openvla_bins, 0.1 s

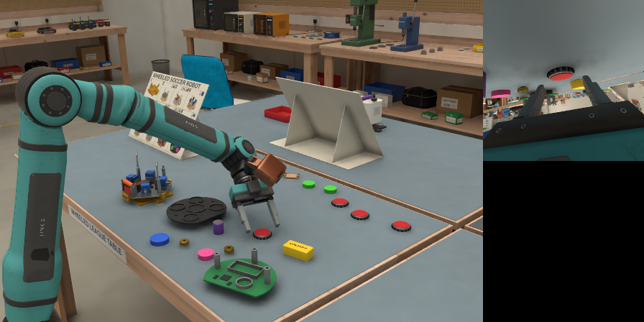R 54 169 1395, 29 83 -48, 94 -15 30, 72. Base. Camera 670, -4 -94 -34

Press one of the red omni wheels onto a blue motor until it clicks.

128 130 129 128 128 128 167 128 128 128
